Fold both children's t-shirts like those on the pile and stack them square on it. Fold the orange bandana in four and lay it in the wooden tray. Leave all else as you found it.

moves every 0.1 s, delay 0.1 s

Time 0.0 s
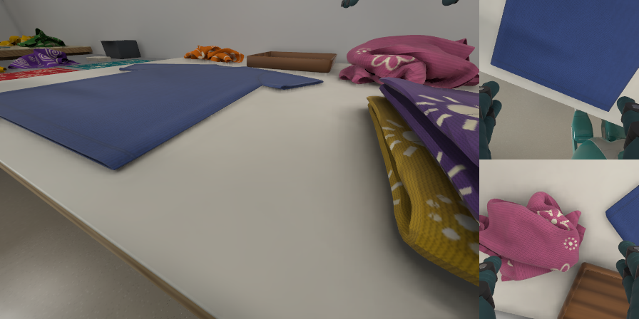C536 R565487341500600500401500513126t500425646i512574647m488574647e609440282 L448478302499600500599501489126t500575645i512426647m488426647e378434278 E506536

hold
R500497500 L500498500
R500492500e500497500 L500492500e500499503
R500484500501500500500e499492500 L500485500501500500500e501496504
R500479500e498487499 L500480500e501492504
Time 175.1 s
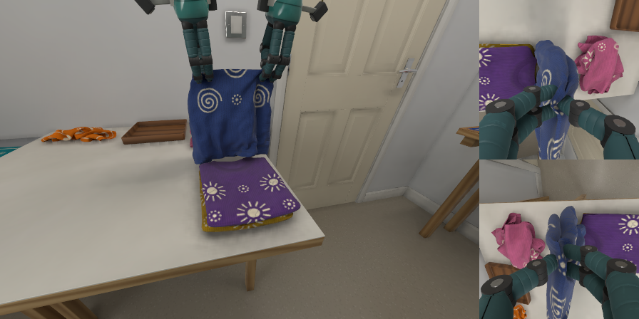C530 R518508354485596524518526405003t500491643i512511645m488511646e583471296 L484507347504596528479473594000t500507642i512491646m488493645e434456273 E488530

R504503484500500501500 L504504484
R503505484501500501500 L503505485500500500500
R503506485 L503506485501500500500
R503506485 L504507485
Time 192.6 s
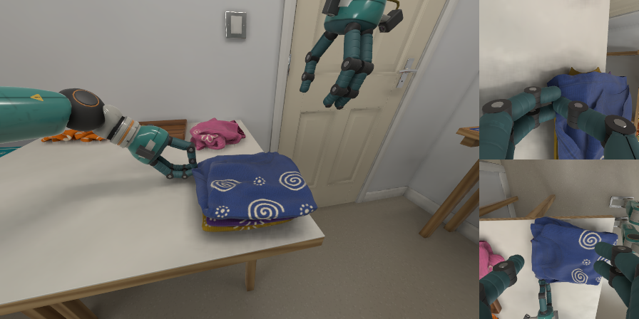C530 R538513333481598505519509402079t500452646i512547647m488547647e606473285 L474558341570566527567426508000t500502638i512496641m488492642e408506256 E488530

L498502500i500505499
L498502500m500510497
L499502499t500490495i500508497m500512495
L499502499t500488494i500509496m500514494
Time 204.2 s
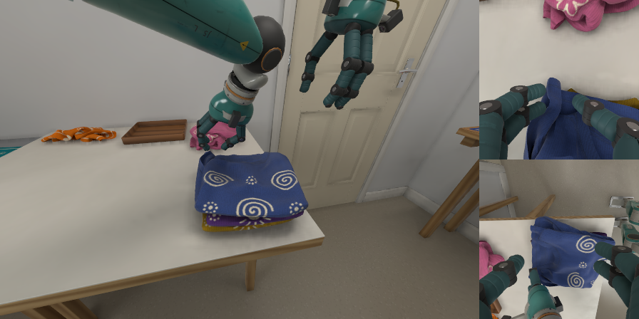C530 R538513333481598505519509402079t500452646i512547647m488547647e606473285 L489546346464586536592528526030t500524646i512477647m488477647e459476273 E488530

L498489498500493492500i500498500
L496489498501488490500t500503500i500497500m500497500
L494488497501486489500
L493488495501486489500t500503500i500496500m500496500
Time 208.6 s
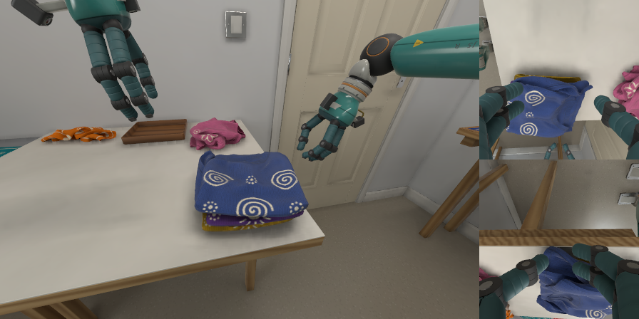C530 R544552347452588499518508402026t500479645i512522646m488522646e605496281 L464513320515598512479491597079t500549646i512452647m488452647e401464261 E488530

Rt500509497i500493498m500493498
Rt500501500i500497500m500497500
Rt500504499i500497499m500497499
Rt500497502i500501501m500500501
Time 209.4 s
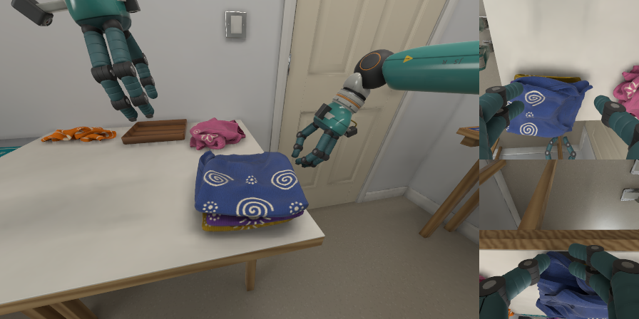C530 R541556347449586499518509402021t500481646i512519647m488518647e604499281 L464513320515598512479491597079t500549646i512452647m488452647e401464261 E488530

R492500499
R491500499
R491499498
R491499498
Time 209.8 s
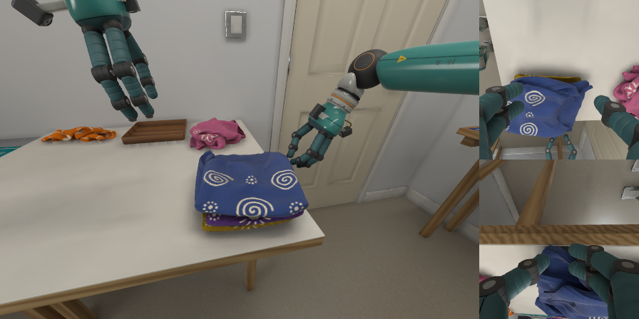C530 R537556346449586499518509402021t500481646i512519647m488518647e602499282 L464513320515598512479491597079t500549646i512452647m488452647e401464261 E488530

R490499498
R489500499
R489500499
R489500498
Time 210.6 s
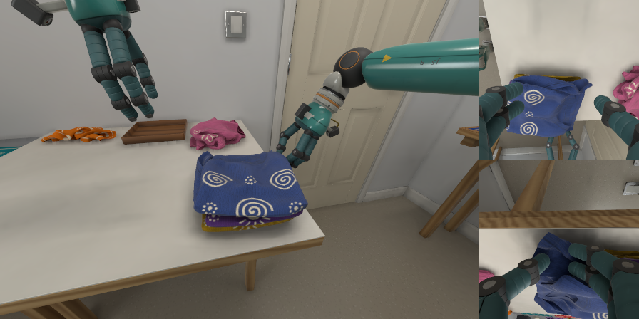C530 R529555345450586499518509402021t500481646i512519647m488518647e599500283 L464513320515598512479491597079t500549646i512452647m488452647e401464261 E488530

R493500499
R495500499
R497500499
hold
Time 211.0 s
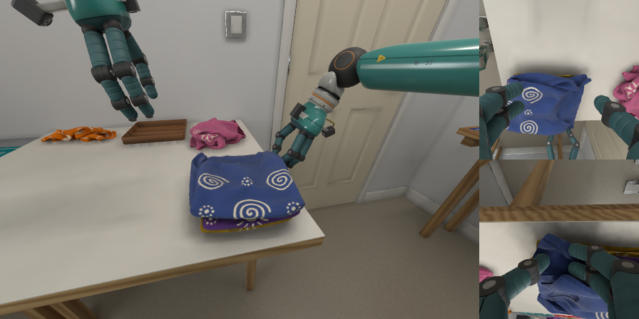C530 R526555345449586499518509402021t500481646i512519647m488518646e598500284 L464513320515598512479491597079t500549646i512452647m488452647e401464261 E488530

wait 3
Rm500502500
R500500499
hold
Rm500502501
hold
hold
R513495502500500498500t500498500i500502500m500503501
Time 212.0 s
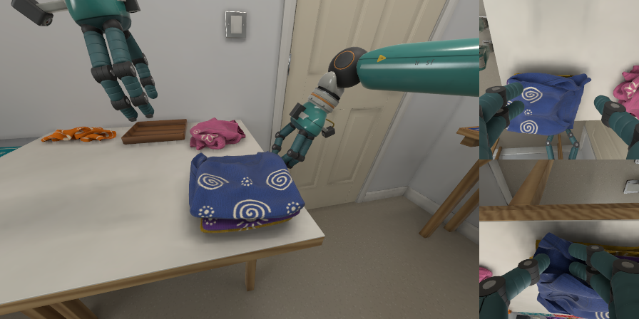C530 R526555345449586499518509402021t500481646i512519647m488519646e598500284 L464513320515598512479491597079t500549646i512452647m488452647e401464261 E488530

R526489504501500496500t500496500i500504500m500506501
R525482503502500495500t500494500i500505500m500505500
R518478499501500493500t500496500i500503500m500502500
R510471496501500491500t500490500i500510500m500508499
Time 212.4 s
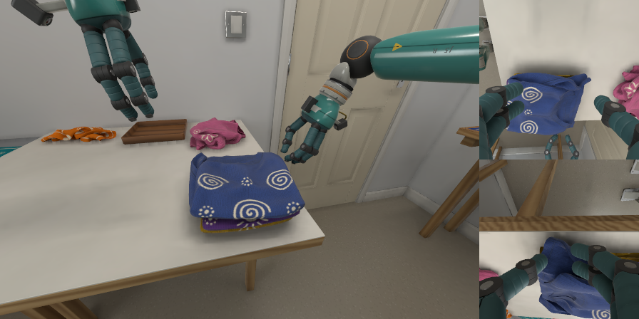C530 R535551345454589500518509402028t500477646i512522647m488523647e602496283 L464513320515598512479491597079t500549646i512452647m488452647e401464261 E488530

R503464492502500489500t500497500i500504500m500503500
R499458489503501489500t500490500i500511500m500510500
R498454487502501489500t500497500i500503500m500503500
R498453486501500490500t500490500i500510500m500511500
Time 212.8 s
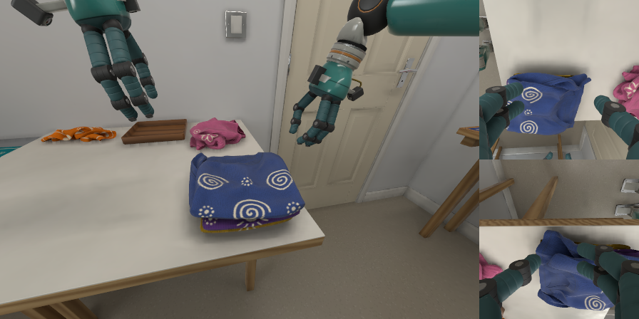C530 R537535342468595503519510402041t500470646i512529647m488528647e605485284 L464513320515598512479491597079t500549646i512452647m488452647e401464261 E488530

R497455486501500491500t500497500i500503500m500503500
R496460486501500492500t500490500i500510500m500510500
R495466488501500493500t500487500i500513500m500513500
R497480493
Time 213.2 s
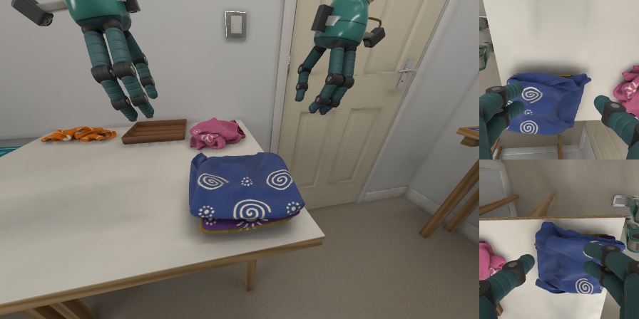C530 R536516336481598505519509402056t500463646i512536647m488536647e604474287 L464513320515598512479491597079t500549646i512452647m488452647e401464261 E488530

R499494498500500499500
hold
hold
hold
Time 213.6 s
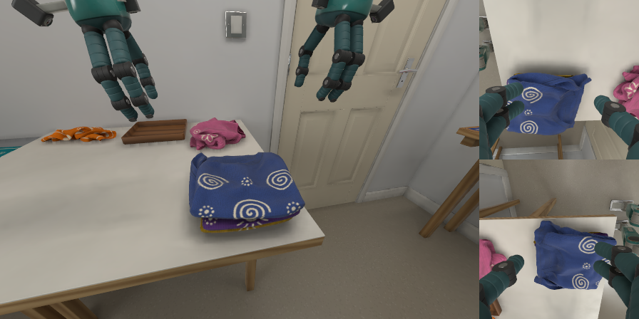C530 R536510334485599506519509402079t500451646i512548647m488548647e602471288 L464513320515598512479491597079t500549646i512452647m488452647e401464261 E488530

hold
R499499500
R499499501
hold
hold
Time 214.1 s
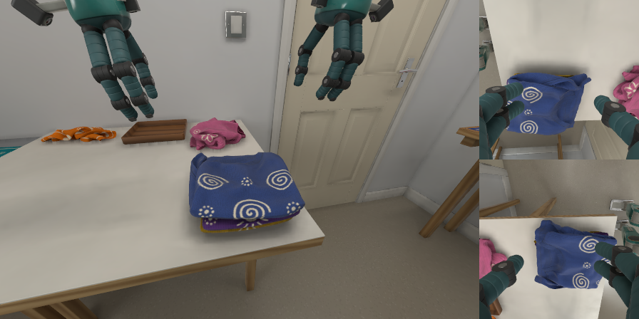C530 R535510335485599506519509402080t500451646i512548647m488548647e602471288 L464513320515598512479491597079t500549646i512452647m488452647e401464261 E488530

hold
R503505502501496502500t500503500i500499500m500499500 L500503502501502501500i500501500m500501500
R506510505502493503500t500507500i500496500m500496500 L501505504501504501500t500498500i500502500m500502500
R508512507502492504500t500503500i500499500m500499500 L502506505501506501500t500495500i500503500
R508511508502491504500t500509500i500494500m500494500 L502506505502506501500t500497500
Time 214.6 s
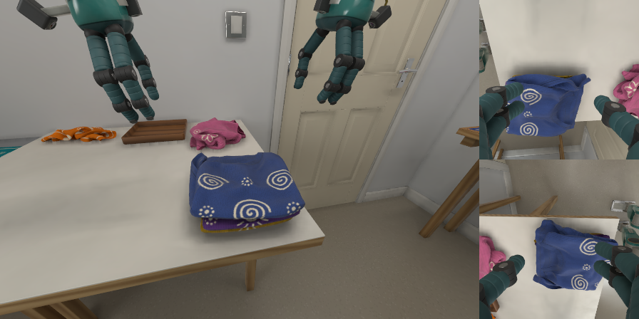C530 R536512336482598507525511404076t500453646i512547647m488547647e604472287 L464514321515598513482490598079t500548646i512453647m488453647e402464262 E488530

R507512507502490505500t500500499i500498500m500498500 L502507505502506501500t500496500i500504500m500503500
R507513507502490505500t500505499i500494499m500494499 L501507506502506502500t500488499i500510499m500509499
R508514508503490505500t500513498i500487499m500487499 L501507507502507502500t500501500i500501500m500500499
R508514508503489505500t500501500i500499500m500499500 L502508507502508502500t500492499i500508499m500508499
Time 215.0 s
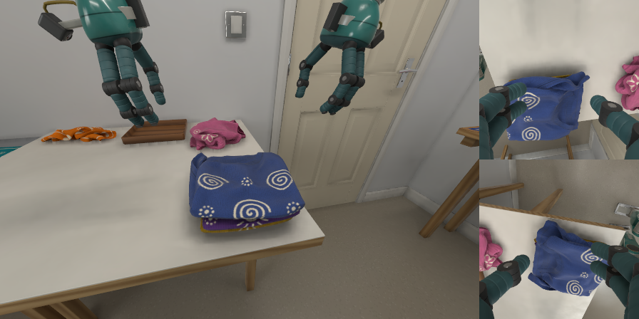C530 R540518339474596506538516409068t500458645i512543647m488543647e607476285 L465517324514598514492487599068t500542646i512458647m488457647e404466263 E488530

R508515508503488506500t500505500i500495500m500495500 L502509507502508502500t500503500i500499500m500501500
R507515508503487506500t500498501i500499500m500499500 L502509508503508502500t500499500i500501500m500503500
R507516508503486506500i500498500m500498500 L502509508503509502500
R507517508503485507500t500502500i500496500m500496500 L502510509503510502500t500498500i500503500m500503500
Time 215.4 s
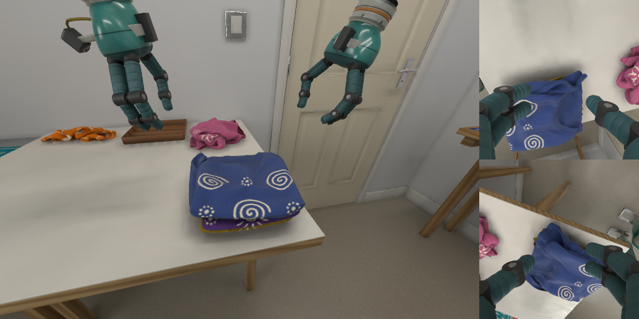C530 R543525343464593505554525419055t500464645i512536646m488536647e610482282 L466521327513598516506483598062t500540645i512461646m488461646e406468264 E488530

R506517508504484507500t500506500 L502510509503510502500t500494500i500504500m500504500
R505517508504484507500t500503500 L502510509503510502500t500497500i500503500m500503500
R503517507504484508500t500504500i500497500m500497500 L502511510504511502500t500494500i500504500m500504500
R501517506505484509500t500512497i500490498m500490498 L503512510504511502500t500487498i500511499m500511499
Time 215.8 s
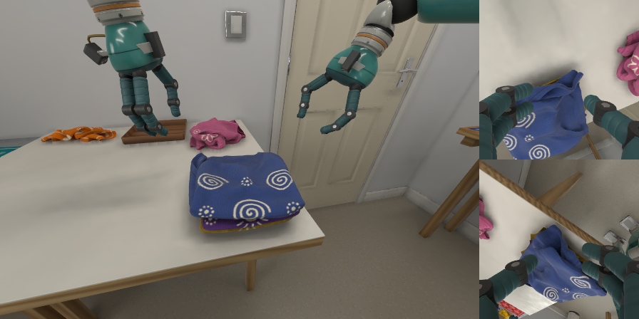C530 R546533346454589499568535436048t500468645i512533647m488533647e609487282 L467526332513597519522479595055t500536646i512464646m488464646e409470266 E488530

R500516505507485509500t500502500i500499500m500499500 L502511510503511503500t500498500i500501500m500501500
R501516504508486510500t500509498i500493499m500493499 L502511510503511503500t500491498i500508499m500508499
R500515503508487511500t500497502i500500501m500500501 L503511509503510502500t500502501i500501501m500501501
R500515503508488511500t500503500i500497500m500497500 L502511509503510502500t500499501i500503501m500503501
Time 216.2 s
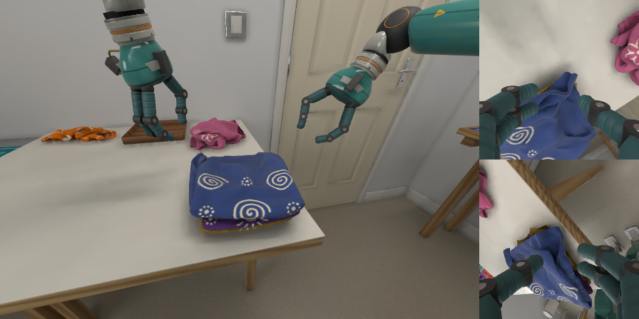C530 R545539348443582497574549454037t500474644i512528646m488528646e607492281 L468530336513597521537475590043t500529645i512469646m488469646e411472267 E488530

R499514503508489511500t500497502i500500501m500500501 L502510510504510502500t500499500i500501500m500501500
R498513503508489510500t500499500i500501500m500501500 L502510509503510502500t500493499i500505499m500505499
R498512503508489509500t500503500i500498500m500498500 L502509508503509502500t500498499i500503499m500503499
R498511502507489509500t500501500i500501500m500499500 L502509508503509502500t500493499i500507499m500507499
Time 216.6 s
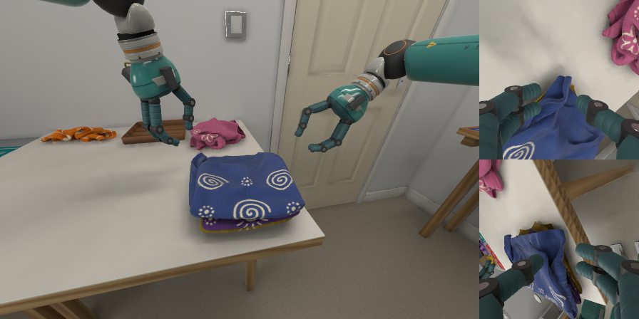C530 R545545349431572495571566474036t500474645i512526646m488527647e605499280 L470535340514596524551473582037t500526645i512473646m488473646e414475268 E488530

R498510501506490509500t500504499i500497499m500497499 L502509508503508502500t500500501i500501500m500501500
R497509501506491508500t500499500i500498500m500498500 L501508507502507502500t500493498i500505499m500505499
R497508502506492507500t500503500m500498500 L501507506502507502500t500501501i500501501m500501501
R497508501505492507500t500500501i500498501m500498501 L502507506502507501500t500497499i500503500m500503500
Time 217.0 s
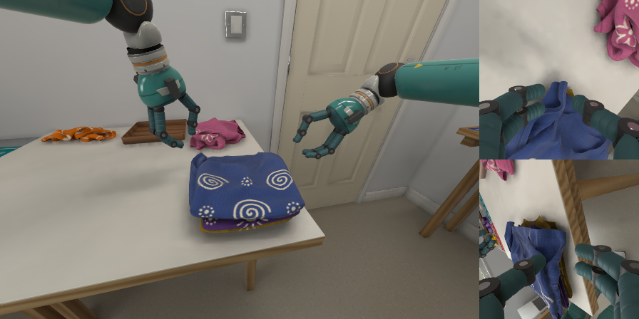C530 R544549350423563490564576492031t500477645i512525646m488525646e599503282 L470539343514596526561471574028t500522645i512477646m488477646e416477269 E488530

R497507500505493506500t500503500i500498500m500498500 L501507506502506501500t500502502i500501501m500501501
R497506500505493506500t500507498i500494499m500495499 L501506505502506501500t500497500i500503500m500503500
R497506501504493505500t500499500i500499500m500499500 L502505505502506502500t500500501i500501500m500501500
R497506501503494505500 L501505505502505502500t500495499i500504499m500504499
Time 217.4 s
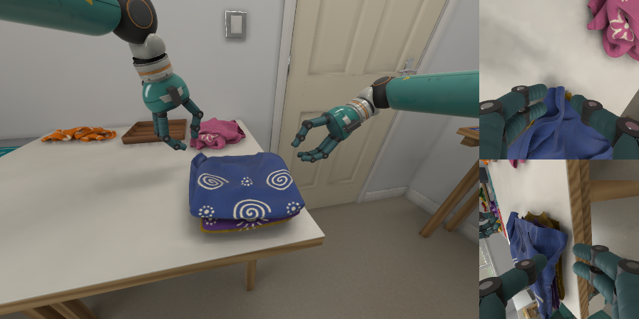C530 R542552350418556486556583505026t500479645i512522646m488522646e591504285 L471542346515595527569470566025t500521645i512479646m488479646e418479269 E488530

R498503500502497503500 L500503503t500501500i500500501m500500501
hold
Lt500503501i500499501
hold
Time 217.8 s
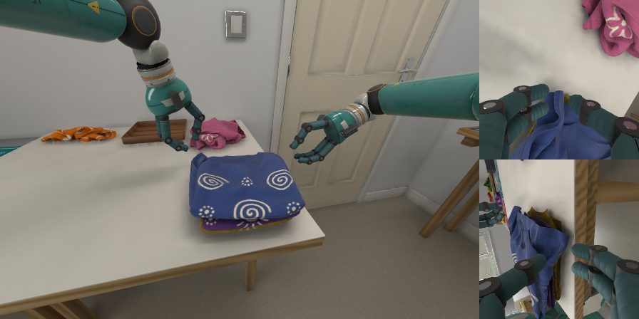C530 R541553350417553483552585511028t500477645i512522646m488522647e585503288 L471543347515595528572470562023t500520645i512480647m488480647e420480270 E488530

hold
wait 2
R501501500
hold
hold
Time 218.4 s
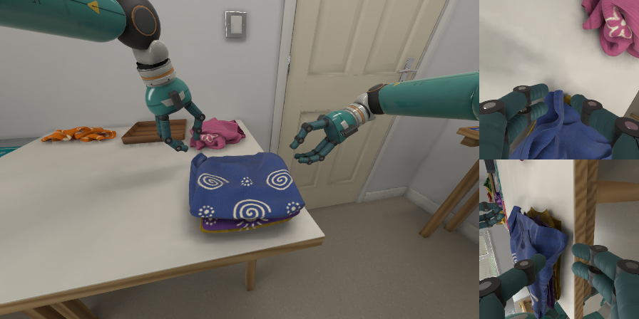C530 R542554350417553483552585511028t500477645i512522646m488522647e585503288 L471543347515595528572470562025t500522646i512480647m488480647e419480270 E488530

hold
R498502500t500501500i500499500 L502500500
R497505500i500499500 L503500500500499501500t500499500
R497506500500500499500t500504499i500497499m500497499 L504500499500499502500
R497506501t500500501i500501500m500499500 L505500499500499503500
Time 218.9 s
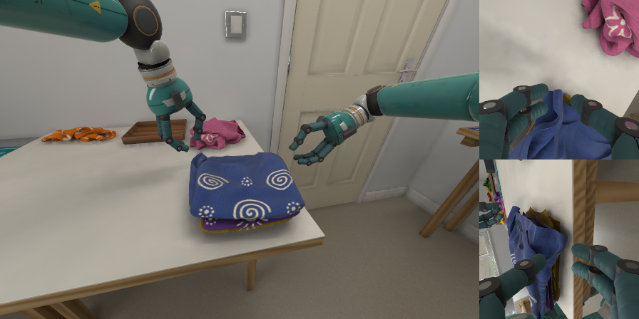C530 R541555350417553483552585510027t500477645i512521646m488522647e583503288 L472543347514595528572471563024t500521646i512480647m488480647e421479270 E488530

R496506501t500503499i500498499m500497499 L505501499500498503500
R495506500501500499500t500500501i500499501m500499501 L504502500500498503500t500499500i500501500m500501500
R495507500t500504499i500498500m500498500 L503502500500498503500
R495506500t500501501i500499501m500499501e485496505 L505502499500498503500i500502499m500502499
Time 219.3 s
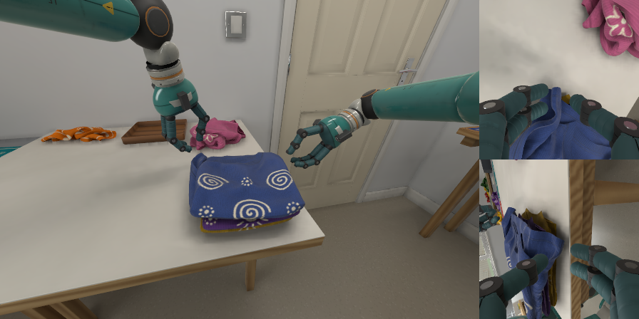C530 R539558350418554483553584511024t500479645i512520646m488520646e581503289 L474544347509595529572474565023t500520646i512480647m488480647e424479271 E488530

R493505500500500499500t500504499i500498499m500497499e486497504 L505503500500498503500i500501500
R492505500t500499500i500501500m500500501e496502500 L504503501500498504500t500499500i500501500
R493505499500500499500t500499500i500499500m500499500 L504505500500498504500
R493502500t500499500 L504504500500498504500
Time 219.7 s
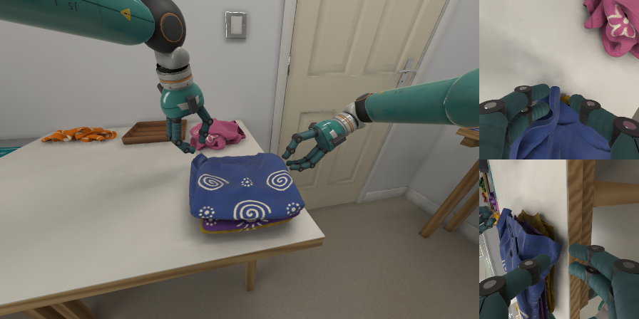C530 R536560350418555483554583511019t500482645i512519646m488518646e577503290 L476545347503596529571477567021t500520646i512481647m488482646e427479272 E488530

R492500499 L503504500500497504500t500496499i500503499m500502500
R491501498i500499500 L502505500500498504500t500499500i500501500m500501500
R492500498 L501506500500498503500
R491499498 L502506501500498502500
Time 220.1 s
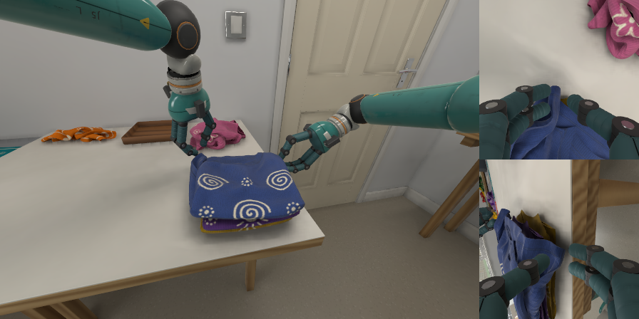C530 R533561350419556483554583511020t500481645i512518646m488518647e579505288 L477547347497596529570482569017t500517645i512483646m488483646e431479273 E488530

R492500498 L501507501t500501500
R493500498 L500508501500500501500
R494499499 L500508502
R495499499 L500509502
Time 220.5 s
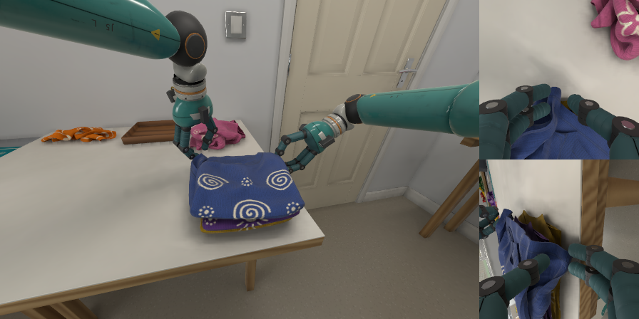C530 R529561349419556484554583511020t500481645i512518646m488518647e581507287 L477550347494596529569483570018t500518645i512483647m488483646e434480273 E488530

R495498499 L500509502
R496498499 L499508502
L500504501
hold
